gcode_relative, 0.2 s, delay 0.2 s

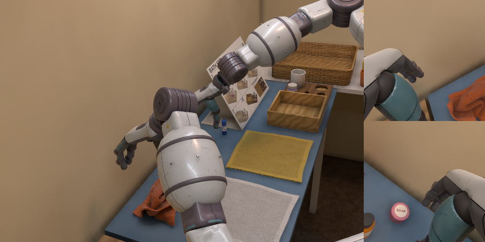R 837 -231 932, -2 0 -100, 100 7 -2, 76, tips 21 10 153, 30 106 155, 6 106 154. L 837 186 1034, 0 0 -100, -100 0 0, 119, tips 22 14 152, 30 -130 154, 6 -130 154. Camera 343 943 1693, 38 -77 -50, -91 -40 -8

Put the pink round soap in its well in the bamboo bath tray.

T1 G91 G1 X9.0 Y13.8 Z-28.8 A0.0 B0.0 C0.0 S76.3
T2 G91 G1 X0.0 Y-0.2 Z0.0
